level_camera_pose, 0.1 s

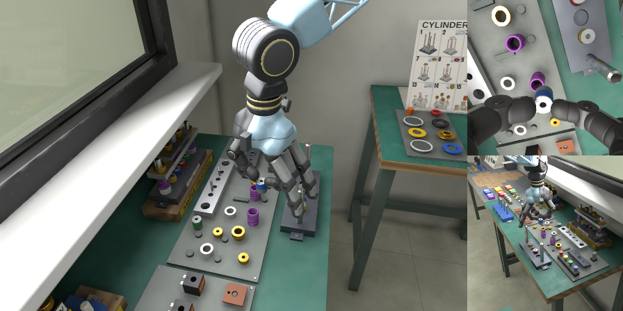R 31 435 486, -3 100 2, 80 3 -59, 14, tips 0 -22 158, 30 99 175, 0 16 160, -30 97 175. Camera 561, -4 60 80, 100 7 0
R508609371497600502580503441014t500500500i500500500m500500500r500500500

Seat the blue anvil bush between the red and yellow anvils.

R519611379499600502582502443000t500510495m500486493r500497501
